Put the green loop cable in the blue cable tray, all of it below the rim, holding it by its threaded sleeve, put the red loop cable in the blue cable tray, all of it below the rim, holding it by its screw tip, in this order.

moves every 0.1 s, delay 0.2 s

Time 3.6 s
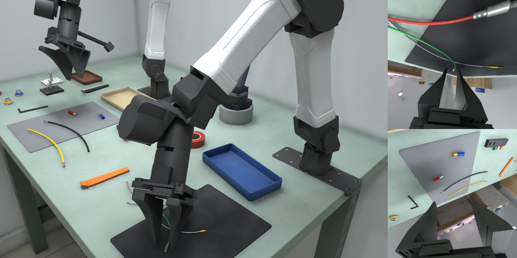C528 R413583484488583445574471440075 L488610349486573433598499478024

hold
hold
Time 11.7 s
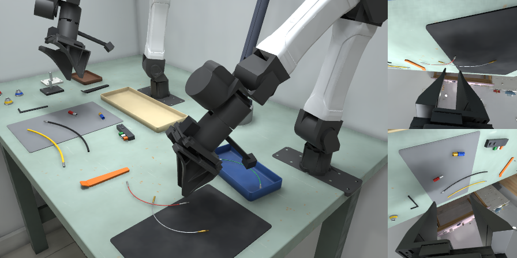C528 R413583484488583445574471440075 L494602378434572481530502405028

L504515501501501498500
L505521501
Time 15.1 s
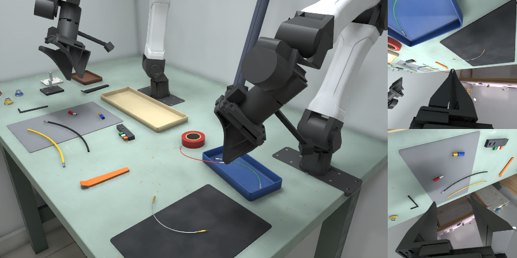C528 R413583484488583445574471440075 L518587382434574514482503402002

L529506524505526501500
L524509524505521501500
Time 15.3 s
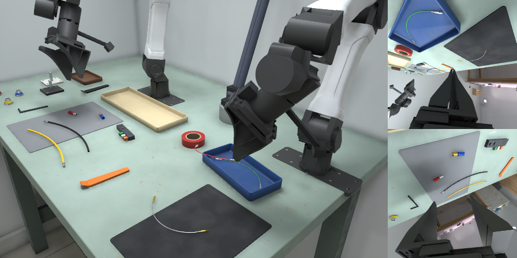C528 R413583484488583445574471440075 L523587383437574522470503405002

L515507516502515503500
L507507509500511503500
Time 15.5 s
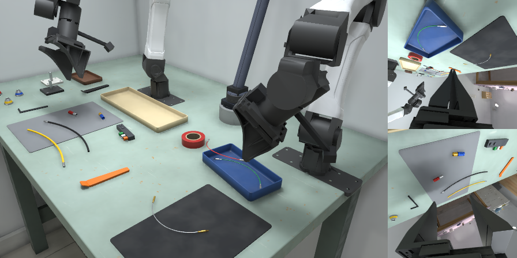C528 R413583484488583445574471440075 L527589386441574531460506409002

L503506505
hold
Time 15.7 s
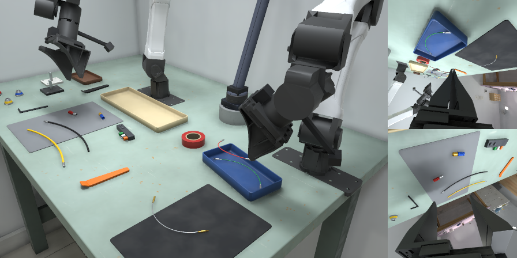C528 R413583484488583445574471440075 L529589387442574534454505411002

L500503502501502502500
hold
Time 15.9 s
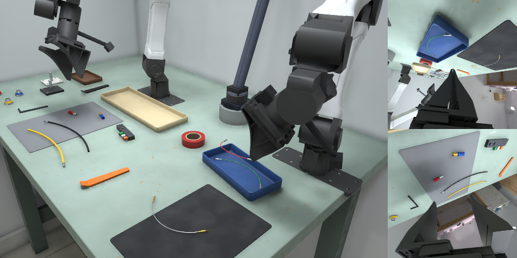C528 R413583484488583445574471440075 L530590388443574536451504413002

L500502503
hold
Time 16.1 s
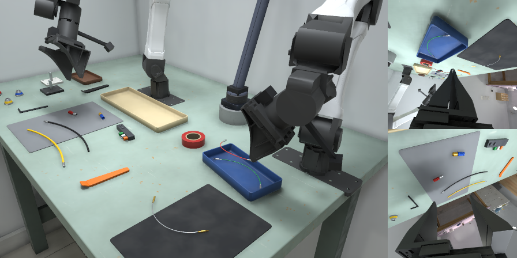C528 R413583484488583445574471440075 L530590387443574536450503413002

hold
L500506503
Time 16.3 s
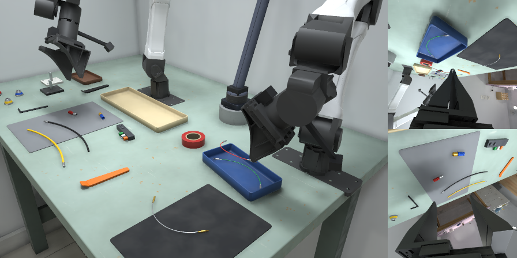C528 R413583484488583445574471440075 L529590387442574536450503414002

L500511503502501501500
L500517504502503501500
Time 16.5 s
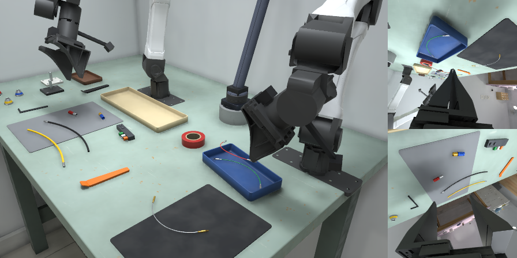C528 R413583484488583445574471440075 L530590387442574536450503414002

L500523505501504501500
L499527505501504501500
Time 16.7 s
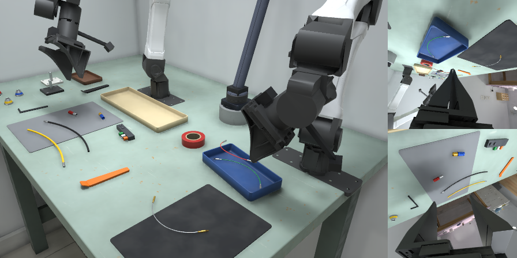C528 R413583484488583445574471440075 L530592388443573537449504414002

L498528506500502501500
L497527506500501501500
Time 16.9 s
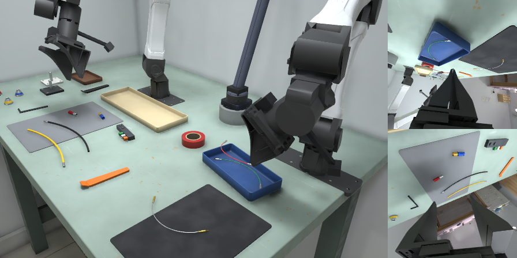C528 R413583484488583445574471440075 L530595389444573539448506415002

L496526505
L496524504500500501500
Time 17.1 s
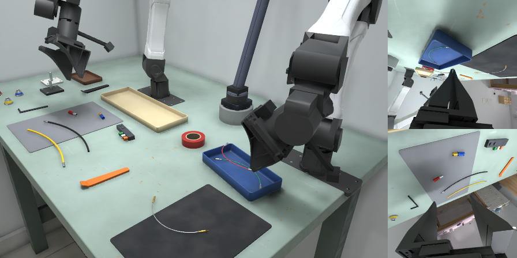C528 R413583484488583445574471440075 L531599391445573540447506415002

L496522502
L496519500
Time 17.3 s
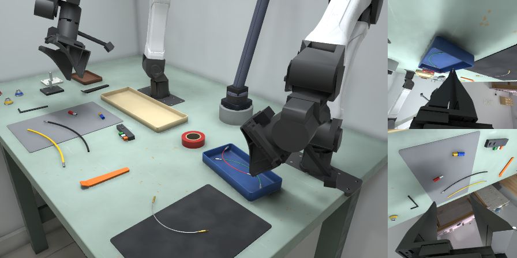C528 R413583484488583445574471440075 L531603392445573540447506415002

L496515499500499501512
L497511499
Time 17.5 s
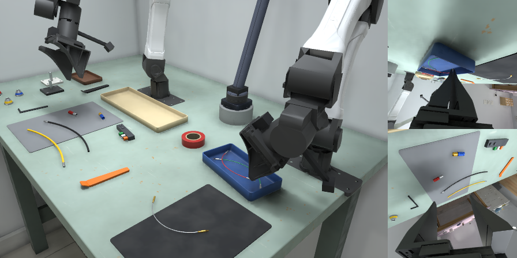C528 R413583484488583445574471440075 L531606392445573540447507415002

hold
hold
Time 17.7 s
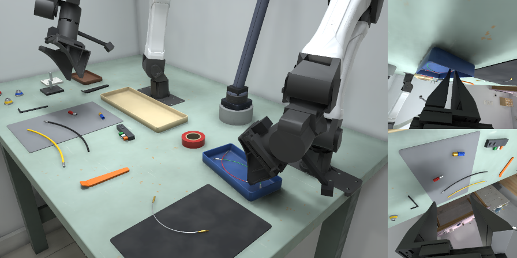C528 R413583484488583445574471440075 L530607391445573540447506415014

L499503502501500501500
L499503502
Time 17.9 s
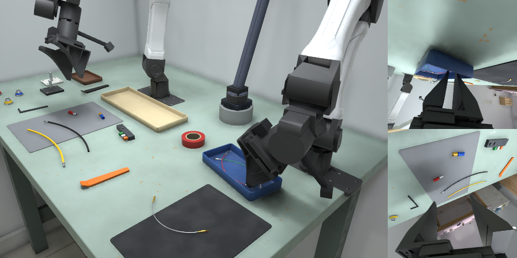C528 R413583484488583445574471440075 L530607391444573539448505415014

hold
hold
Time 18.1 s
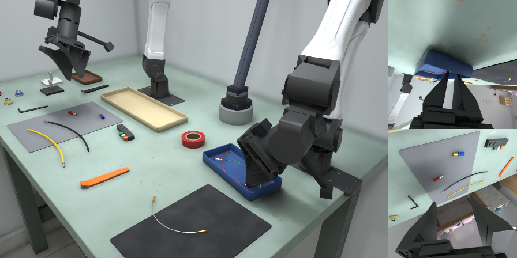C528 R413583484488583445574471440075 L530607391444573539448505415014

L498494501500500501500
L496485499499500502503
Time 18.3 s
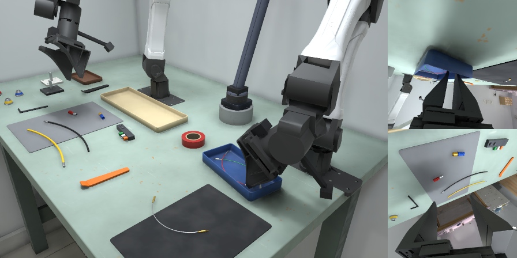C528 R413583484488583445574471440075 L530608391444573539448505415014

L496473498
L497461498499500502508
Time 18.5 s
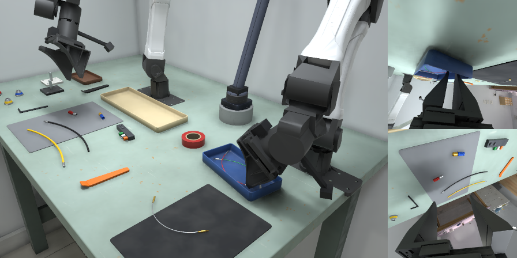C528 R413583484488583445574471440075 L530607391444573539447505415017

L497450499
L500445504501500501514
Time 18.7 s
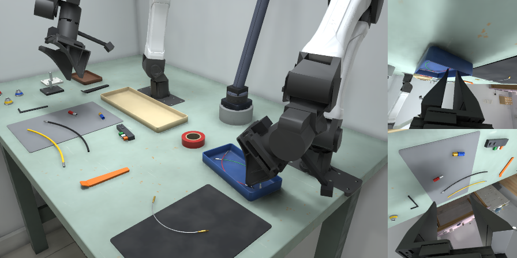C528 R413583484488583445574471440075 L529603390443573538447503415025

L503443509
L505444512504500499506
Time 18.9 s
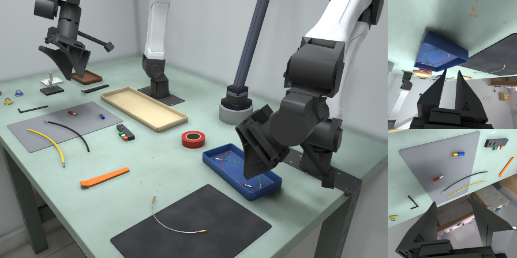C528 R413583484488583445574471440075 L528596388442573536447500415039

L505453513505500498500
L505465513506500497500
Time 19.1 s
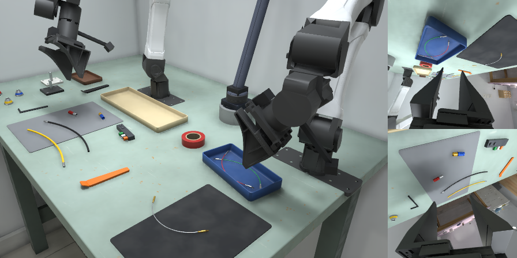C528 R413583484488583445574471440075 L528588388442573535447499415045

L505478512
hold
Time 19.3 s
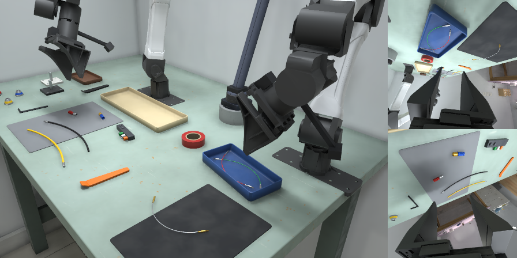C528 R413583484488583445574471440075 L528582389442573535447499415045

hold
hold
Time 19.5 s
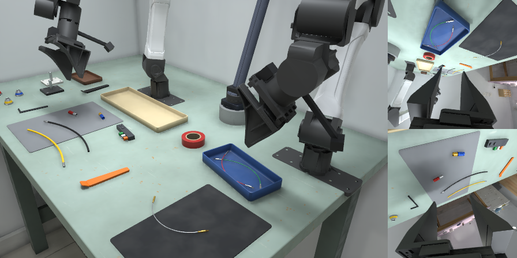C528 R413583484488583445574471440075 L529580390443573537447502415045

hold
hold
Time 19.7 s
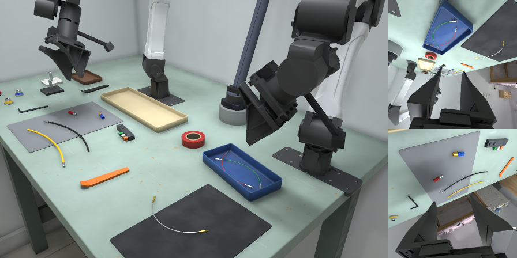C528 R413583484488583445574471440075 L530580391444573538447503415045

hold
hold
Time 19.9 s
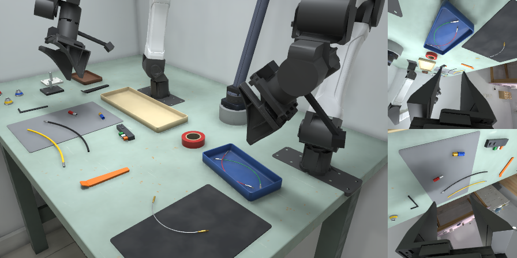C528 R413583484488583445574471440075 L530580391444573538447504415045

hold
hold
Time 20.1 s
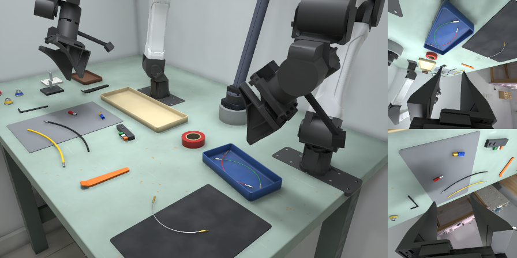C528 R413583484488583445574471440075 L530580391444573538447504415045

hold
hold
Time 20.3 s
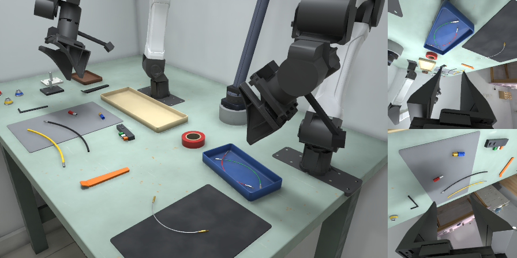C528 R413583484488583445574471440075 L530580391444573538447504415045

hold
hold
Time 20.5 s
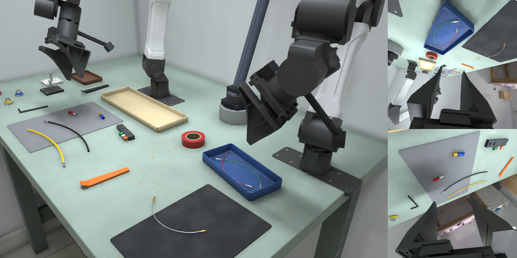C528 R413583484488583445574471440075 L530580391444573538447504415045

done
